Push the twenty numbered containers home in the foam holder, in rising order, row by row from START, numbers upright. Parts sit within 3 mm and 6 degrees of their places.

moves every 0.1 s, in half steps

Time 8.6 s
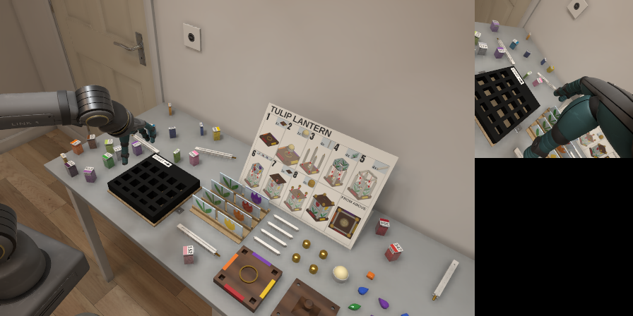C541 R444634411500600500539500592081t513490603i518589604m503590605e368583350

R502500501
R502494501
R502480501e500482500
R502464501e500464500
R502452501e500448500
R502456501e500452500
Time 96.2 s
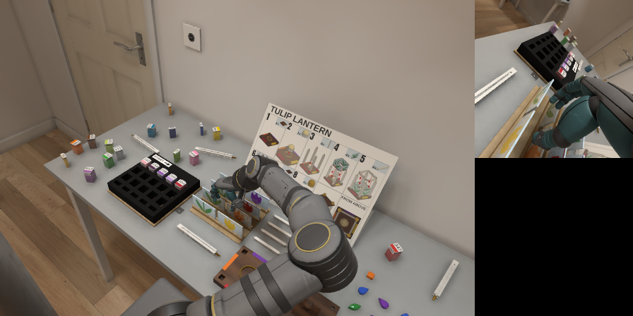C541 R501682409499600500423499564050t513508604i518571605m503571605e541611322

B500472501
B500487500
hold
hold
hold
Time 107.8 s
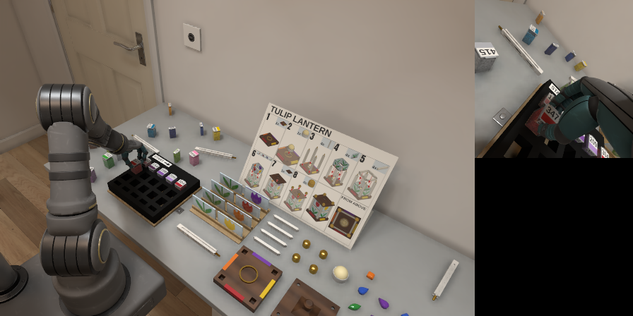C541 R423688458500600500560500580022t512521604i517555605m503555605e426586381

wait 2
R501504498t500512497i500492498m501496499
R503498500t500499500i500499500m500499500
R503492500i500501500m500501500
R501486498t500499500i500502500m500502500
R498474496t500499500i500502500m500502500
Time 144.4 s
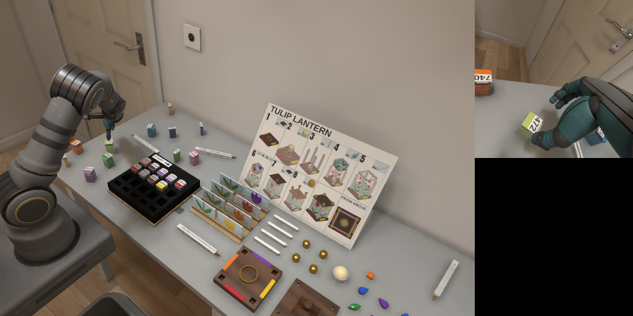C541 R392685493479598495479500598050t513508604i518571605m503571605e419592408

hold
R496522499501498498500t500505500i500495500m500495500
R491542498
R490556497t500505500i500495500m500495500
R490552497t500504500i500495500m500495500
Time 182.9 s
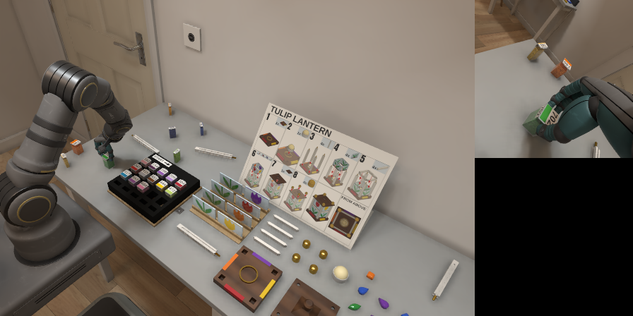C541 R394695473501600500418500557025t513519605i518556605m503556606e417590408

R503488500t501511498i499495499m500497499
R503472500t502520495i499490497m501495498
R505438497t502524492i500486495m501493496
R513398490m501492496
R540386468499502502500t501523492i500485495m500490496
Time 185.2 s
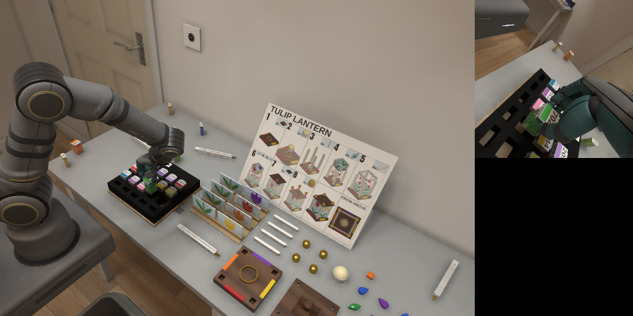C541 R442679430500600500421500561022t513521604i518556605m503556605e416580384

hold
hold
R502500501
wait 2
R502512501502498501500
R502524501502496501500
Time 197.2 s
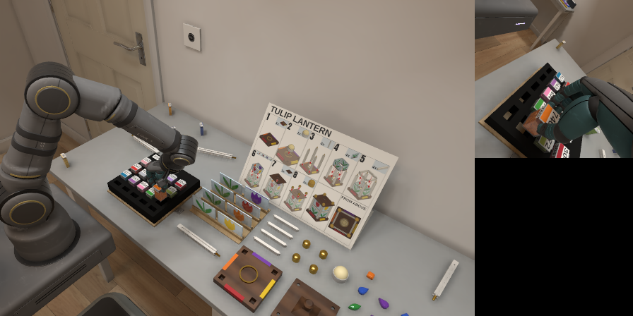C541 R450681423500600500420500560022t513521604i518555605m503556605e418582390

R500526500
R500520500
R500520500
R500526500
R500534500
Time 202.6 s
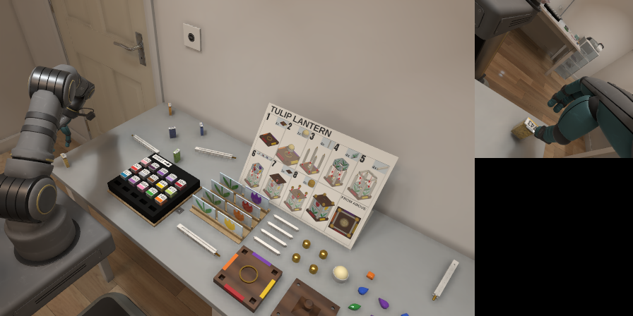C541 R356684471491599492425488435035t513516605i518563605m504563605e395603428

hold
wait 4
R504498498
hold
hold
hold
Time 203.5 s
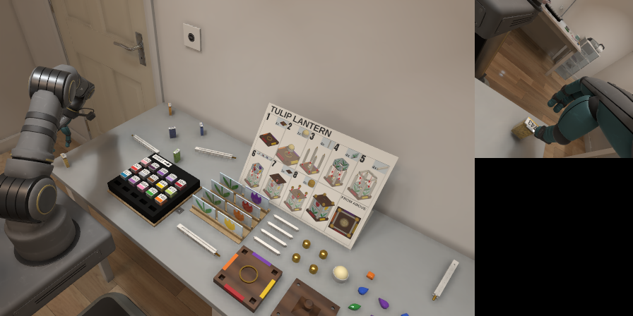C541 R357684471491599492426488434035t513516605i518563605m504563605e395603428

R501520498t500504500i500497500m500497500
R501540498t500507500i500495500m500495500
R501554498i500495500m500495500
R503552500t500506500i500494500m500495500
R503540500t500505500i500494500m500495500
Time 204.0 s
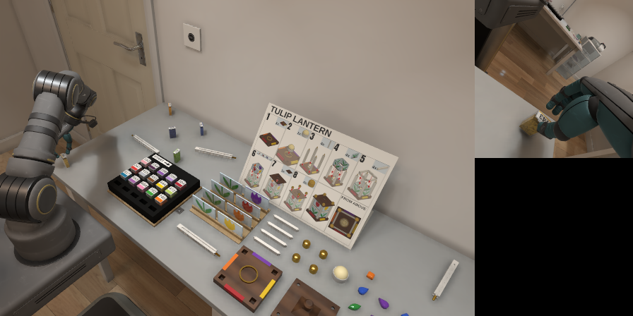C541 R357693471491599492426488434021t513523605i518556606m504557605e395607430

R503526500t500504500i500494500m500495500
R501514498t500505500i500494500m500495500
Rt499505500i500494500m500495500
Rt499505500i500494500m500495500
Rt500500499i500499500m500495500
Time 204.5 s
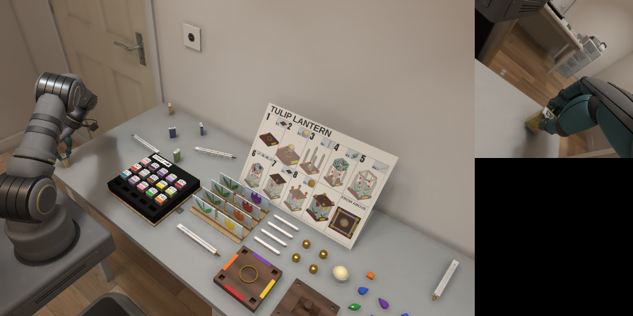C541 R357695471491599492426488434010t513527605i518550606m504550606e395608431

Rt500505498i500496498m500499499
Rt501512496i500492497m500498498
R503490500t502518494i499489496m500497498
R503472500500498500500t502519494i499488496m500495498
R507438498
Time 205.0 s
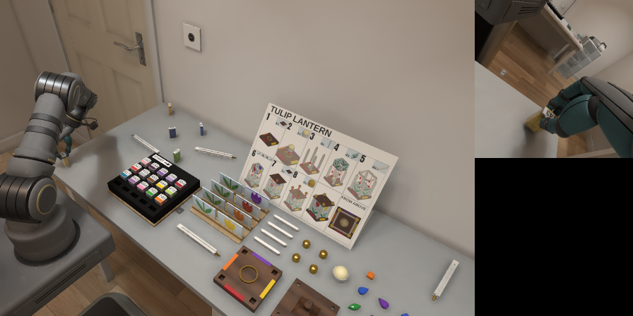C541 R357693471491599492426488434008t513529604i518549606m503550605e395608431

R513398493t502517494i499488495e499446466
R543388478499496502500m500494497e510432452
R587406454499492502500e524428440
R627442432499488502500
R653472419500486500500
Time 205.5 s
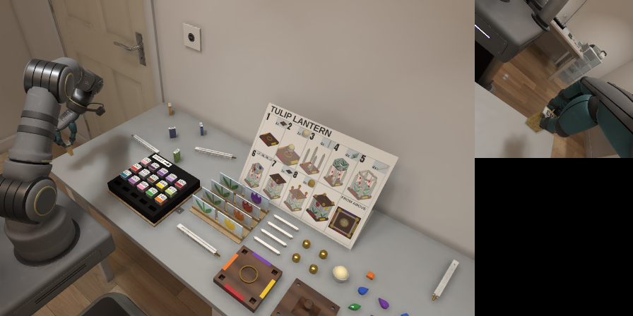C541 R371675463491599492429488430008t513529605i517549606m503550605e398595421

R662488414498486499500
R665498414498484499500
R662506414498484499500
R654518418497484500500
R629528431497486500500
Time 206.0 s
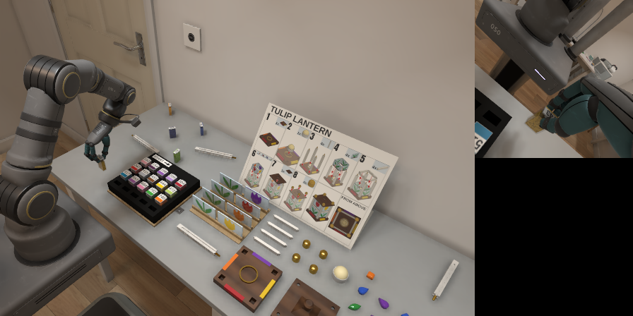C541 R403676446492599491437488424008t513529605i517549606m503550605e407588410

R588538453498490499500
R551536474498492499500
R521526489
R508512496500498500500
hold
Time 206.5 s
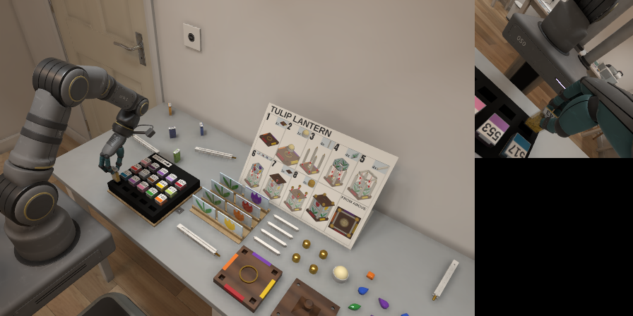C541 R412681442493599490440488421008t513529605i517549606m503550605e411590410

hold
hold
R501508498501500496500
R500514497503502492500
R500516497503502492500
R498512499
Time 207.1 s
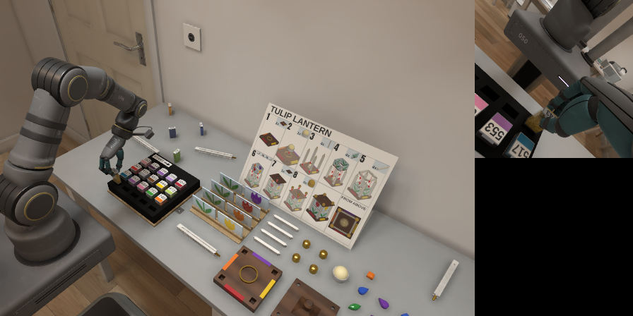C541 R412684442496600492439491422008t513529605i517549606m503550605e411589410

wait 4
R503500500
hold
R501502498
R500504500
R500508500
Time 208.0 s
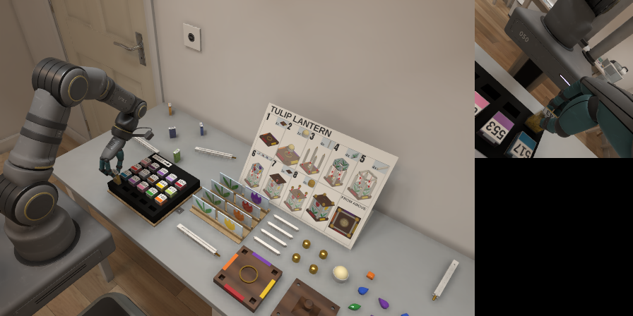C541 R412685441496600492439491422008t513529605i517549606m503550605e411590411

R500512500
R501516498
R501520498
Re497508510
hold
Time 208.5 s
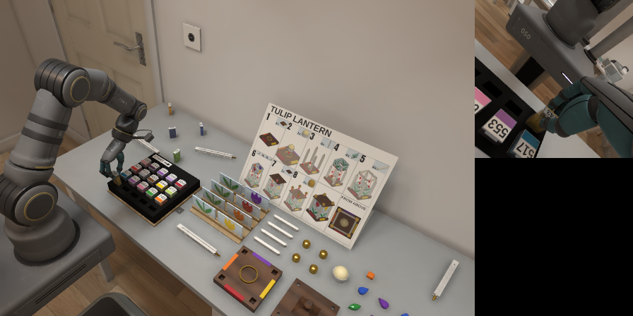C541 R412687441496600492439491422008t513529605i517549605m503550605e411591412

Rt501517494m501495499
hold
hold
R501504498t500508498i500493498m500498499
R501498498t501500500i500499500m499500499
R501492498502500497500t500499500i500501500m499501499
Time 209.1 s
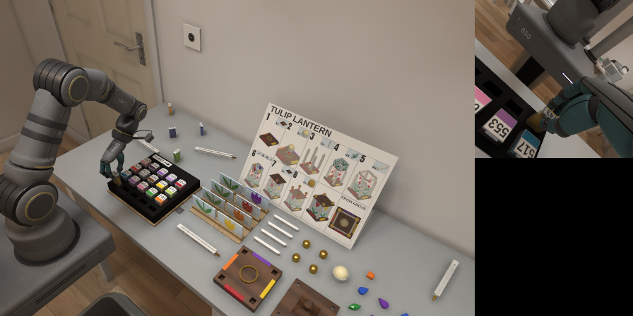C541 R411687442496600492439491422010t513528605i518550606m503551605e410591412

R501486498507500495500t500499500i500502500m500502500
R503470500512500491500t500498500m500502500
R505460504520500488500t500498500i500503500m500503500
R513464510524500486500t500493499i500508499m500507500
R519480518524498486500t500494499i500507499m500505500
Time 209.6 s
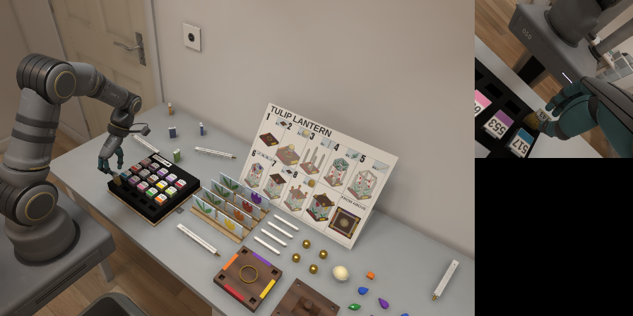C541 R413681443504600503438505421021t512523605i518556605m503556605e407585406

R518496516516498490500t500496500i500504500
R510510510509500495500i500501500
R503520502
R501528498
R503534500
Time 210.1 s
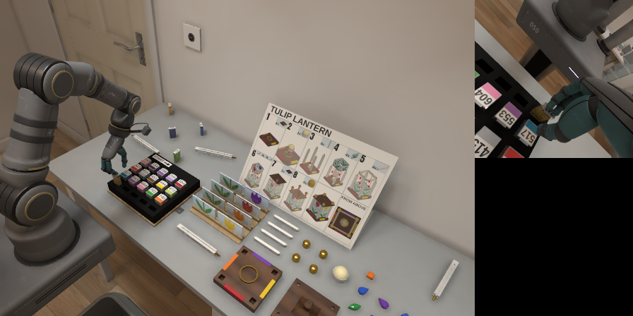C541 R414683444507599509439511422023t512520605i518556604m503556604e407584405

R502544501
R500552503i500504502m500503502
R502554501i500506502m500505502
R503546502i500507503m501506503
R505536504i500508503m501507503
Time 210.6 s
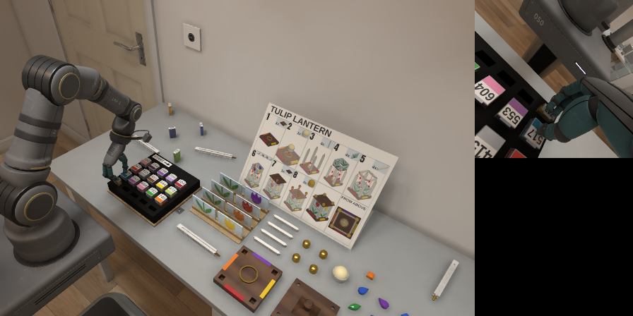C541 R414690444507599508439511422022t512520605i518554604m504555604e409587408

R505522504i500508503m501507503
Ri500509503m500507503
Ri500510503m500508503
hold
R503516502t501496500i500516502m500513502
R503508502i501517501m500514501
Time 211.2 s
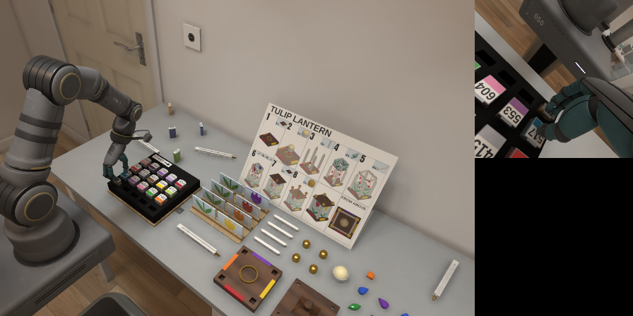C541 R414689444507599508439511422025t512520605i517556605m504558605e409587408

R506492505501504498500i501518501m500514502
R508470509501512498500i501518500m499512501
R518456522501530496500t500499500
R531452542499556494500i500497500m500498500
R544464557495578493500i499490500m500492499
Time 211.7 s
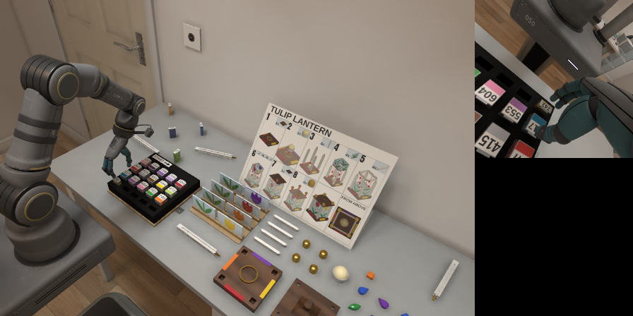C541 R417684448510599507429512431044t513516605i518574606m503572606e409586407

R551478568492592494500i499490500m500492499
R554488573492596494500i500494499m500495499
R556494575491598495500
R557498573492598497500m500499500
R557500573493598499500e526536528
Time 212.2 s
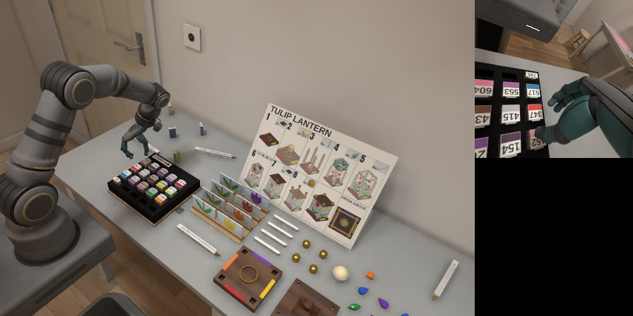C541 R428681462514599492401513490035t513516605i518563605m503564605e415592412

R559500574492598501500e525536527
R559500574492598504500e523536526
R559500574493598505500
R560500573495598506500
R560500573495600509500
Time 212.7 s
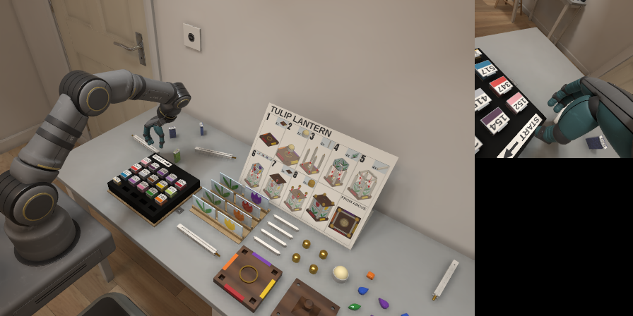C541 R439681477501598480417512555035t513516605i518563605m503563605e420600417

R560500570497600510500
R561502568500600510500
R561500568503600510500
R558500569506600512500
R558500569509600512500
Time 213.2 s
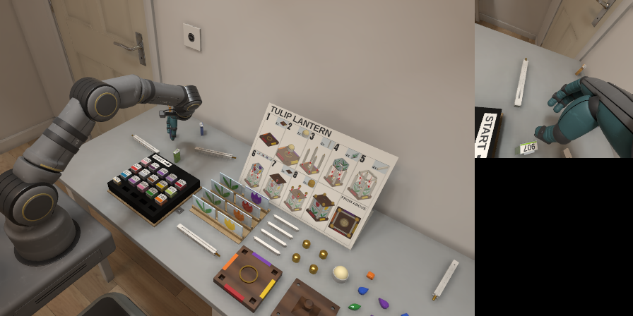C541 R450681491481597485472509596035t513516605i518563605m503563605e423604418

R558500566510600510500
R558500566512600507500
R556500565513600506500
R555500566516602502500
R553502565517602501500e446516539
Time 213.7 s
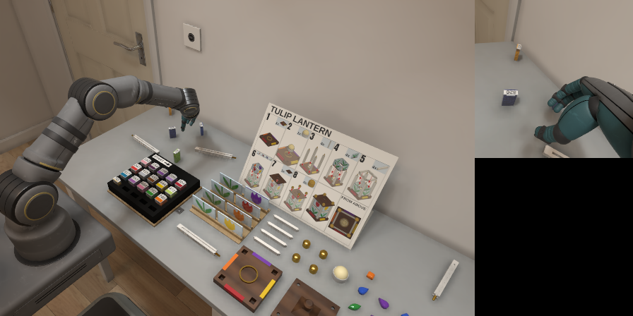C541 R462681506472596510541502591035t513516605i518563605m503563605e420605421

R553504565517602498500
R550510562517602495500
R549514561516602492500
R535518553515592491500
R517518539513574490500
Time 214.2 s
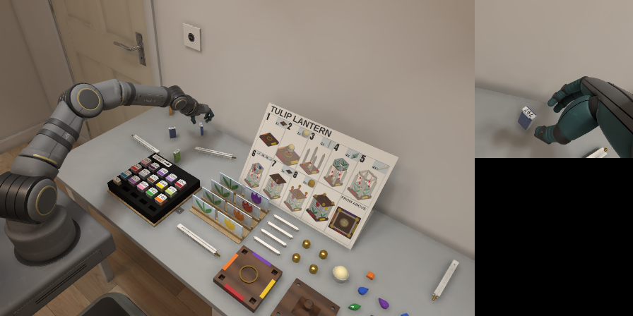C541 R473684519490593534591494542035t513516605i518563605m503563605e404619434

R503514522510548490500
R498508509506526492500
hold
R501500498501504498500
hold
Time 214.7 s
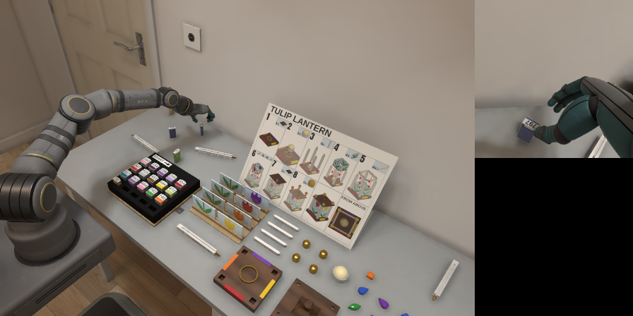C541 R474686522502592539597489521035t513516605i518563605m503563605e397629438

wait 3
R501500498
hold
hold
R498520506t500505500i500496501m500495500
R496540515
R495554519t500506500i500495500m500495500
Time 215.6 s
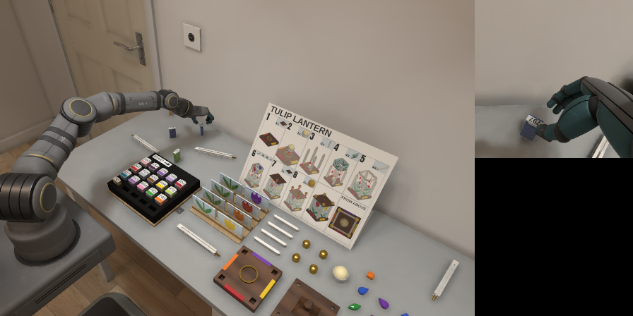C541 R473689523502592539597489521028t513520605i518560606m503559605e398631438

R495550519t500506500i500493500m500495500
R497536513t500505500i500493500m500495500
R498524509t500505500i500494500m500495500
Rt500505500i500493500m500495500
Rt500506500i500493500m500495500
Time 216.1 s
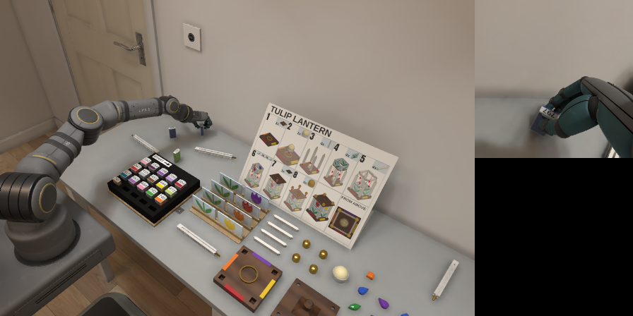C541 R473696526502592539597489521012t513527605i518551606m503552605e401638438

R500500500t500506500i500493500m500495500
Rt500501499i500498499m500494499
Rt500508498i499494498m500498499
Rt501515495i499490496m500497498
R500494500t502520492i499488495m500497497
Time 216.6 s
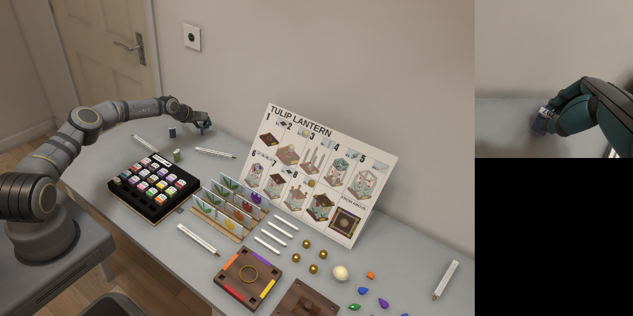C541 R472696526502592539597489521009t513528605i518548606m503550605e401638438

R501484498499502502500t502519493m501496498
R501464498499496502500i499487495m501494498
R503438500499488502500
R503420492500468503500i498487495
R498412483498444506500
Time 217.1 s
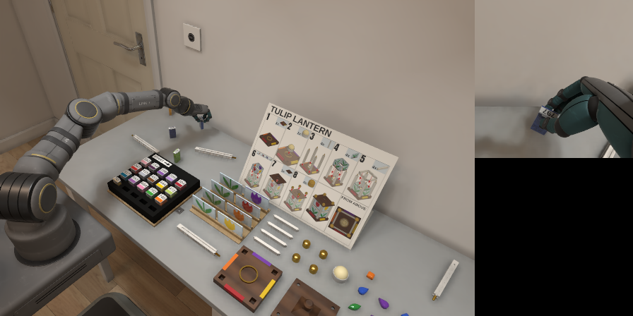C541 R473686525498592539595490530008t513529605i519548606m504550606e401632438

R488420463497422508500
R472438445495406506500e584368426
R458454431496398505500e586392417
R449470422498396503500e578426424
R448482418498396503500e568456436
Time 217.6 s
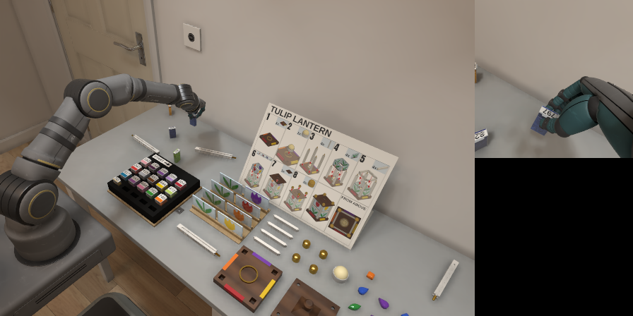C541 R465676513473593525558495581008t513529605i518548606m504550605e416607425

R448490414498396503500e557482453
R450496412496396505500
R451500410495398503500
R449502409495398503500
R449502409496400502500
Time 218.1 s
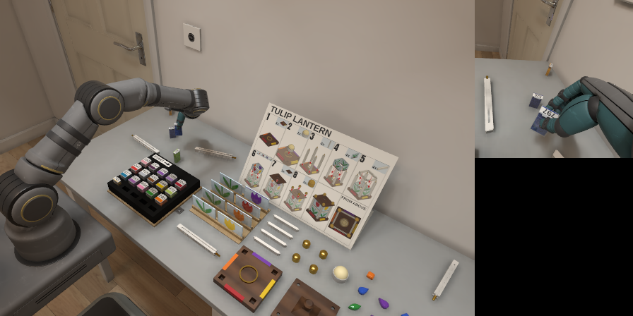C541 R454675495463593499490497599008t513529605i518548606m504550605e425606417

R447502409496400502500
R447502409496400502500
R447502409496400502500
R447500409497400500500
R445500408499400502500
